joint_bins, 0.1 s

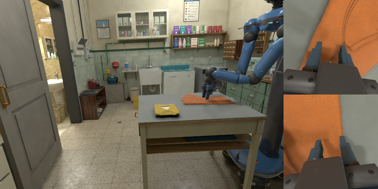R joints -16 4 104 -1 -106 13, 450 -112 871, 5 0 -100, 5 -100 0, 40. L joints -17 19 86 3 -99 36, 544 64 878, 7 -7 -99, 32 -94 9, 40. Torso joints 725. Base. Camera 963 1427 1298, 11 -96 -27, -99 -10 -5

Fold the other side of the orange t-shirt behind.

127 121 135 129 127 129 107 130 136 115 124 132 130 107 128 128 128 128
